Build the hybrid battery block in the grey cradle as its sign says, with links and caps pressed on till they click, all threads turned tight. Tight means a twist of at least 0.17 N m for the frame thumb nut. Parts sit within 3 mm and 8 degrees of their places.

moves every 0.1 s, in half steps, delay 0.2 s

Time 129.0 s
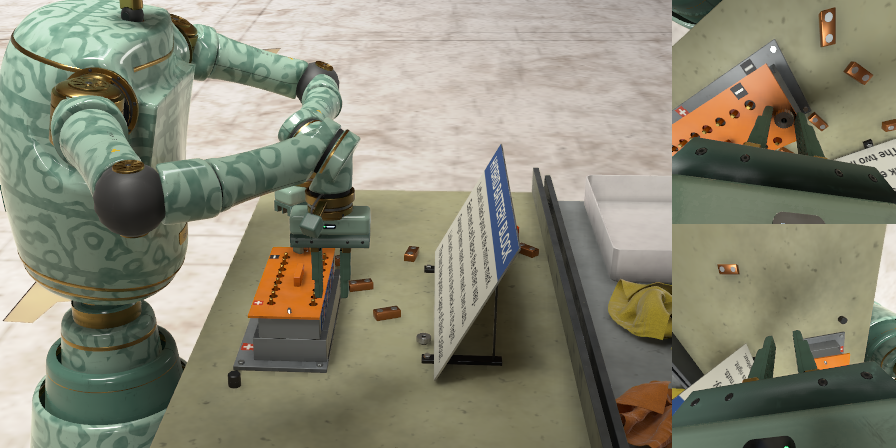C523 R497675592500600501400500507025e435621552 L485701696500600499560501580032e489642768

L500500500501392502500e504490500
L498498501499392503500
L498498501501400502486
L500498500500438500500
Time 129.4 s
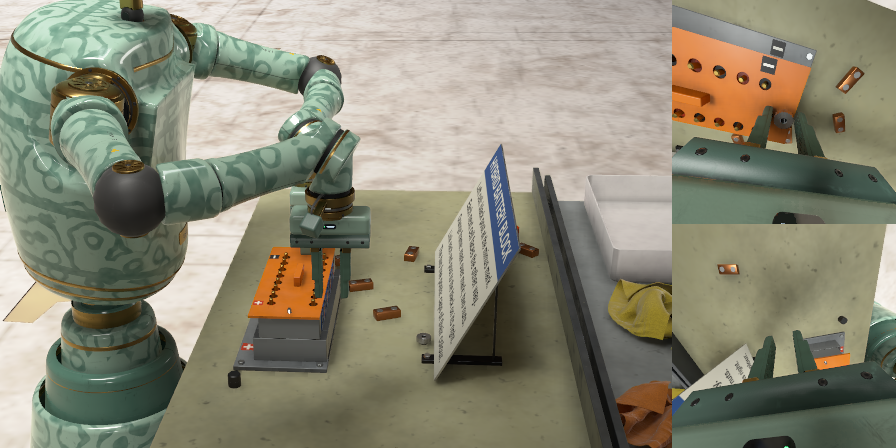C523 R497675592500600501400500507025e435621552 L485702696500600499486501599032e490639768

L498500501500488500500
L498500501500546500500
L498500501499590498493e494516501
L498500501499612498500
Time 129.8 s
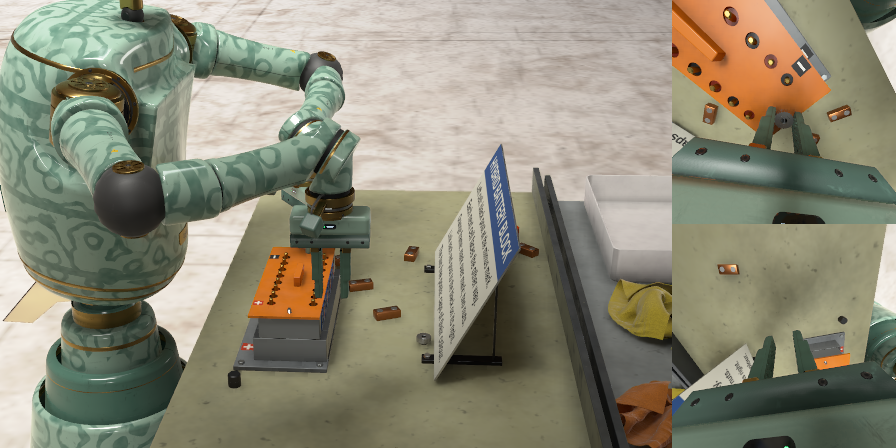C523 R497675592500600501400500507025e435621552 L485701696500600499456501590024e490638767

L498500501499616498500
L498500501499616498500
L498498501499614498500e490520503
L498498501499614498500
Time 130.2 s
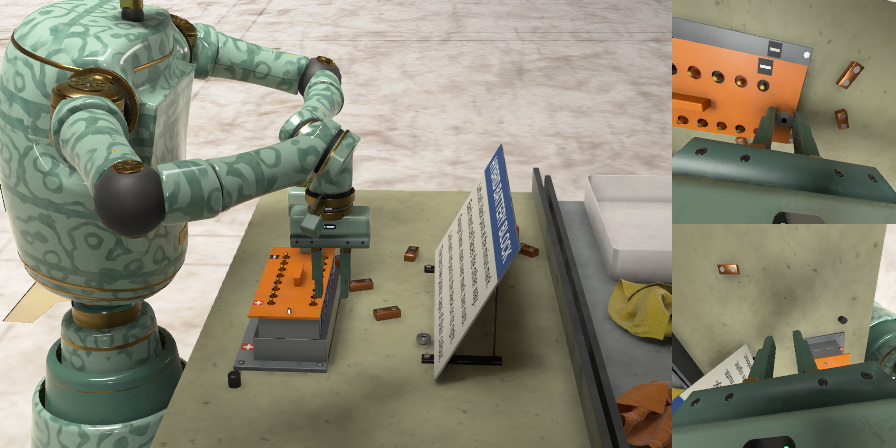C523 R497675592500600501400500507025e435621552 L485702696500600499533501594024e489641768

L498498501499616498500
L498498501499616498500
L498498501499616498500
L498498501499616498500e492520502
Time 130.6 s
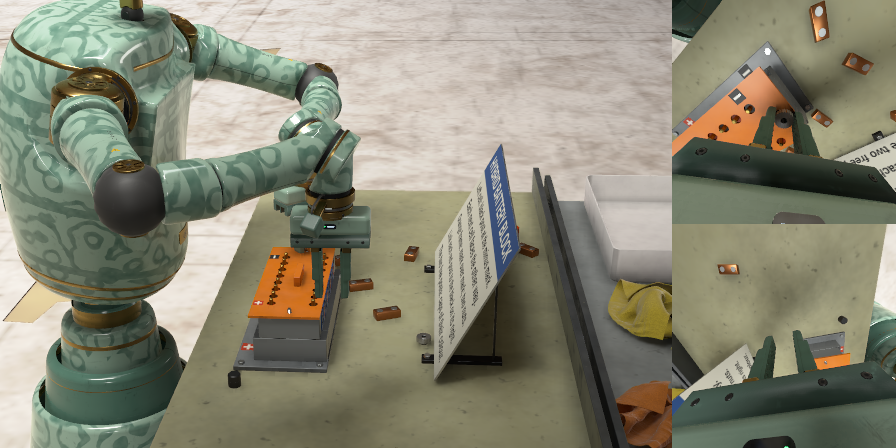C523 R497675592500600501400500507025e435621552 L485702696500600499592500539024e487645768

L498498501499616498500
L500498500498616496500
L500498500498616496500
L500498500498614496500e489520501
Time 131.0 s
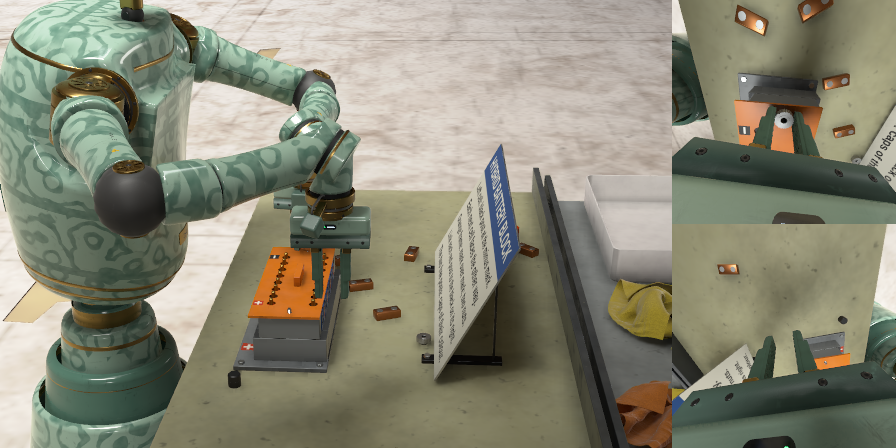C523 R497675592500600501400500507025e435621552 L485702696499600499591500458024e486648768

L500498500499616498500
L500498500498614496500
L500498500496614497500e489520501
L499498498496616497500
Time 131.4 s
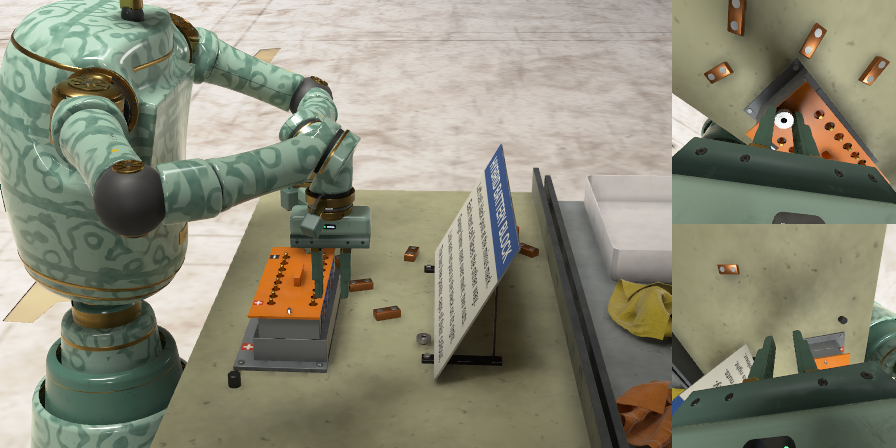C523 R497675592500600501400500507025e435621552 L485702696499600500529500404024e484651768

L499498498497616499500
L499498498497616499500e487520498
L500498500496614497500
L500498500496614497500
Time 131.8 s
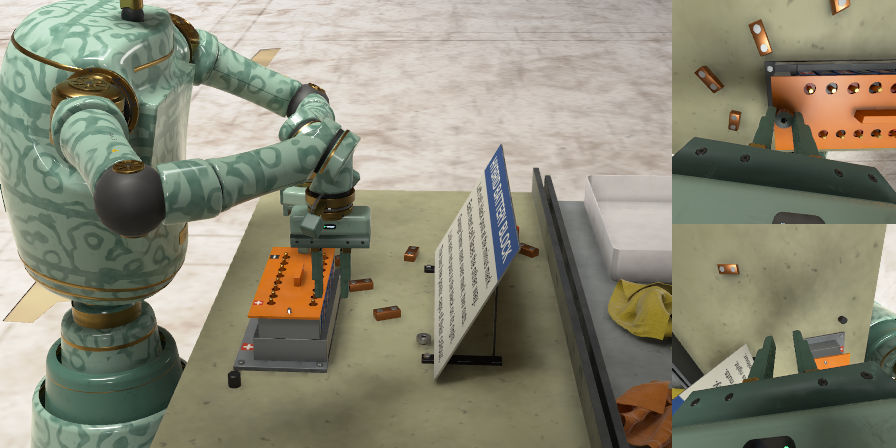C523 R497675592500600501400500507025e435621552 L485702696500600500449500414024e482655767

L500496500499614498500e487520498
L500496500499616498500
L499496498498616496500
L499496498498614496500
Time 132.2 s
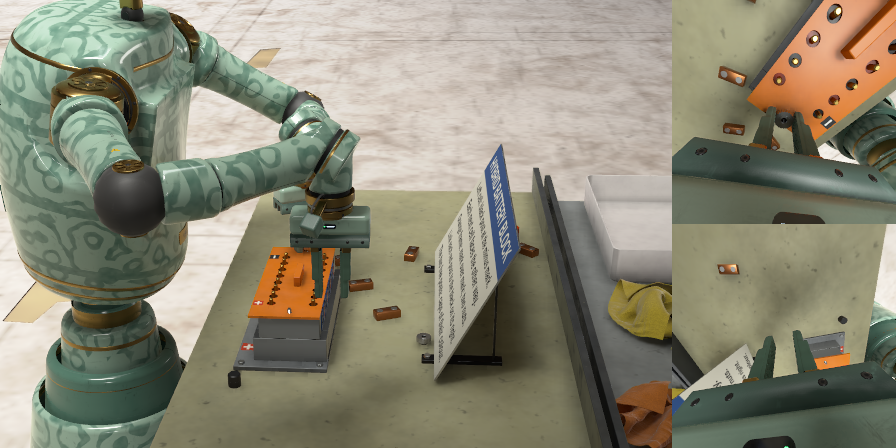C523 R497675592500600501400500507025e435621552 L485702696499600499402499480024e479660767

L499496498499608498500e487520493
L499496498499570498500
hold
hold
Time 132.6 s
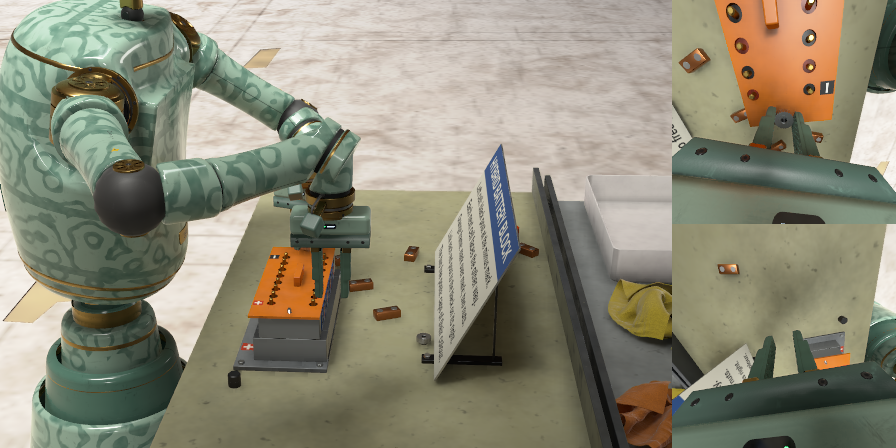C523 R497675592500600501400500507025e435621552 L485702696499600500416500555024e477663766

hold
L500496500499494498510
L500496500500482500508
L500496500500446500500
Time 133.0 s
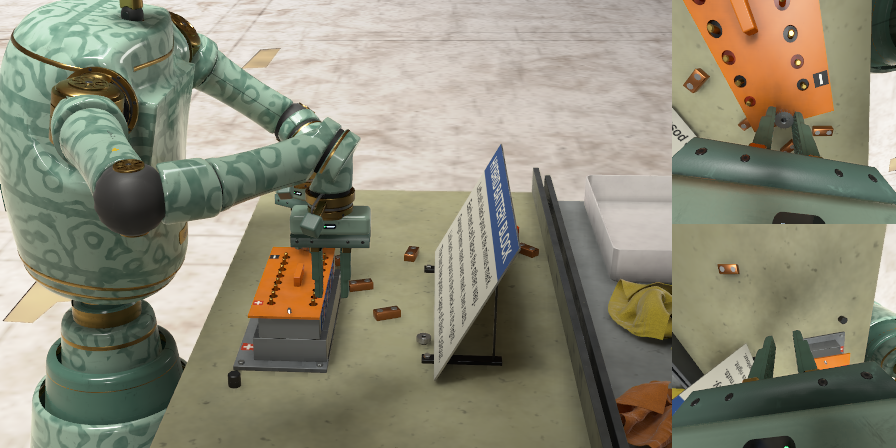C523 R497675592500600501400500507025e435621552 L485702696500600499418500558026e477663766

L498500501501408502500
L498500501499390503500e510484506
L500500500499386503500
L498500501501386502500
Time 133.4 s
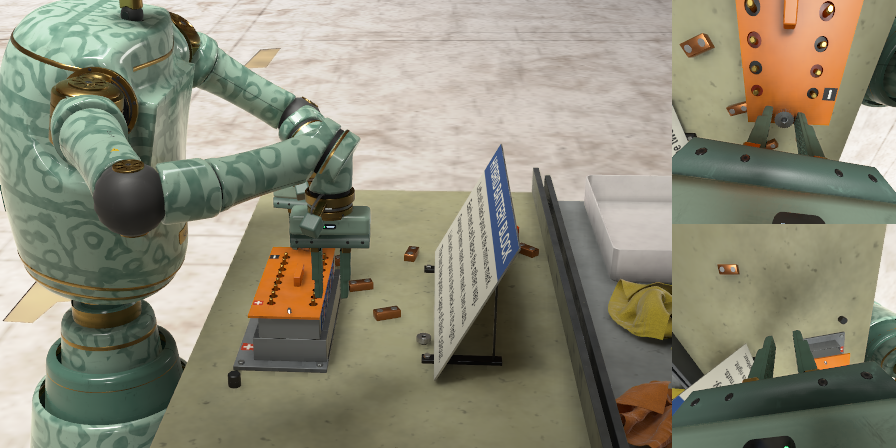C523 R497675592500600501400500507025e435621552 L485701696500600499400500505032e479660767

L498500501501384502500e513482502
L498498501501384502500
L498498501501386502500
L500498500501386502500e509484500
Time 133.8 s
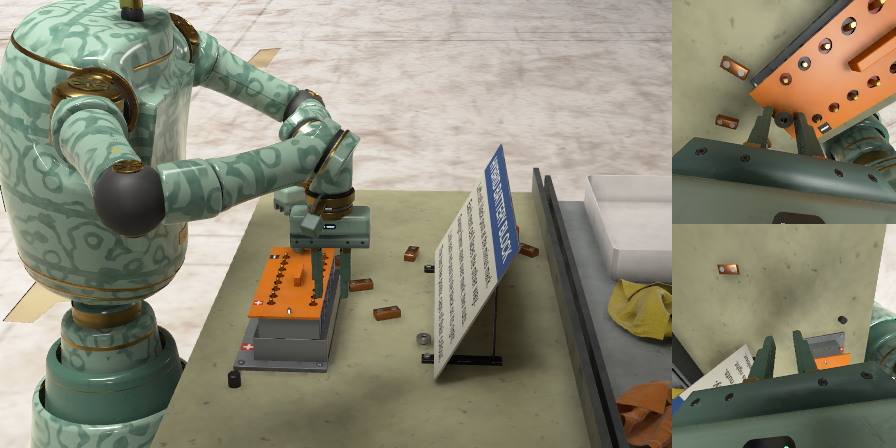C523 R497675592500600501400500507025e435621552 L485702696500600499429499430032e482656768

L499500498501386502500
L500500500501384502500
L498500501501384502500
L498498501501386502500e505486502
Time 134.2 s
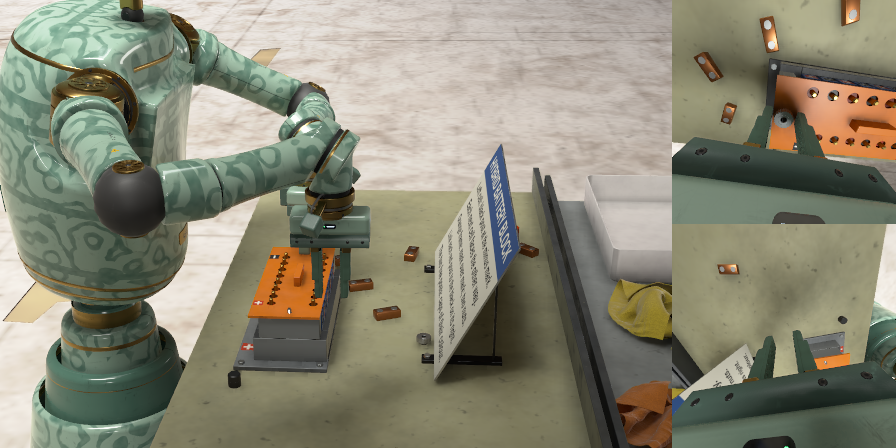C523 R497675592500600501400500507025e435621552 L485702696500600499504499400032e484652768

L498498501501386502500
L500500500501386502500
L500500500501384502500
L500498500501384502500e507486501
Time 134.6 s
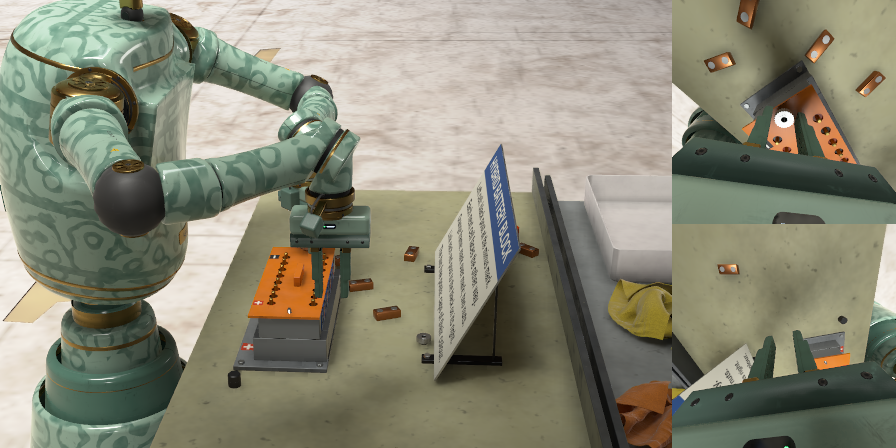C523 R497675592500600501400500507025e435621552 L485702696500600499576499435032e486649768

L498498501501384502500
L498498501501386502500
L498500501499386503500
L500500500499384503500e505488502
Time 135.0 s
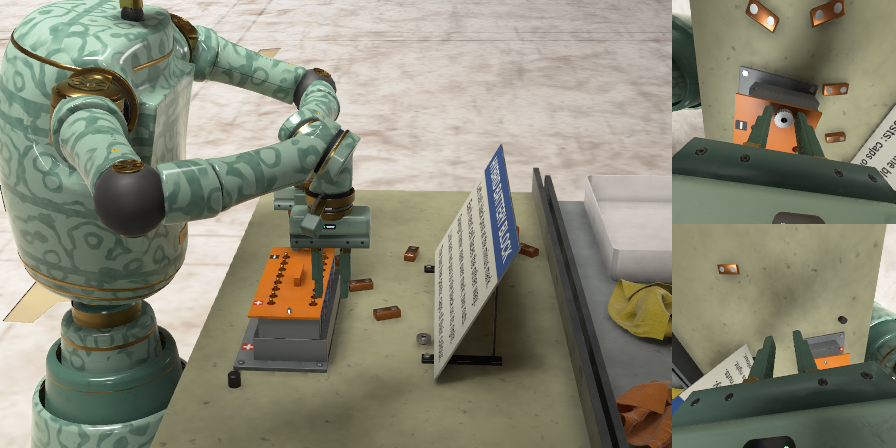C523 R497675592500600501400500507025e435621552 L485702696500600499599500513032e487645768

L500500500501384502500
L500498500501386502500
L498498501501386502500e504486500
L498498501501384502500
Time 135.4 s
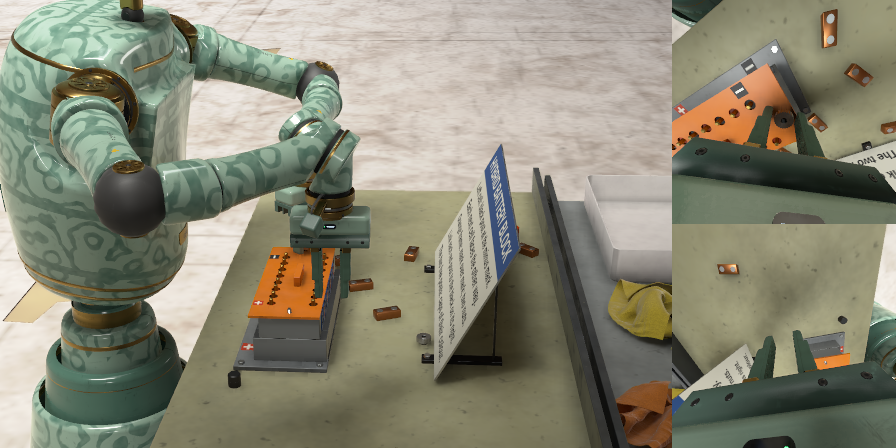C523 R497675592500600501400500507025e435621552 L485702696500600499557501582032e489642768

L498500501501386502500
L500500500501386502500
L500498500501394502485e504490498
L498498501500432500500
